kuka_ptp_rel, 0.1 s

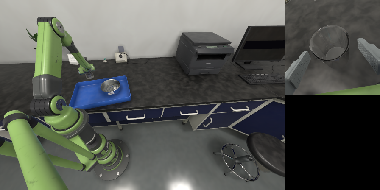R joints -44 47 115 -29 -45 -154, 316 438 894, 21 77 -60, 96 -26 0, 104. Camera 61 -429 1386, 52 43 -73, 64 -77 0

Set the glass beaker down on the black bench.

PTP_REL {A1 1.39, A2 -4.13, A3 3.24, A4 -2.60, A5 0.37, A6 1.41}
